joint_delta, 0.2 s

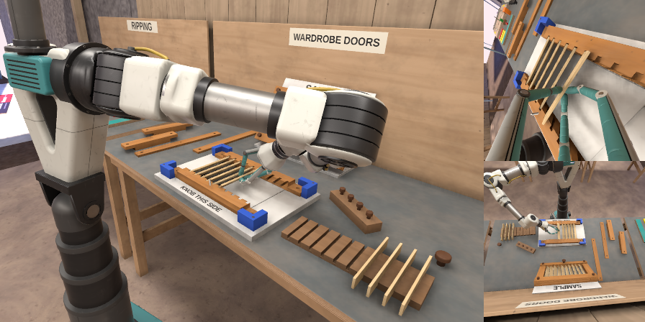R joints 75 83 -104 110 -50 38 -83, 446 -207 56, 18 70 -69, -17 -67 -72, 5, tips 0 -11 200, 7 4 199, -7 4 199. Torso joints 320. Base. Camera -351 -692 549, 77 47 -42, 53 -85 0

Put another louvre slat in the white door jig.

R546481436499508474496495t500506498i499495499m501495499 B500500500
